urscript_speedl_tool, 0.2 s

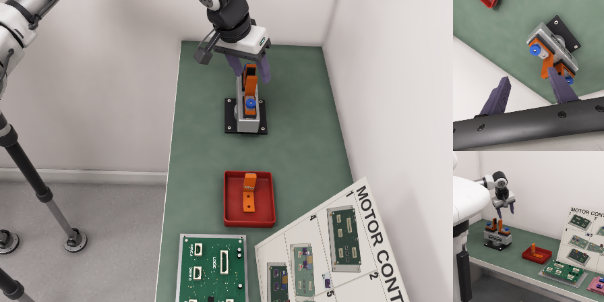R 87 570 637, 36 93 8, -79 26 56, 60. Base. Camera 781, 5 80 60, 100 -6 0

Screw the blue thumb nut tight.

speedl(in_tool([0.001, 0.005, -0.070, 0.63, -0.45, -0.99]), a=5)
rq_move(116)
set_base([0.000, 0.000, 0.00])
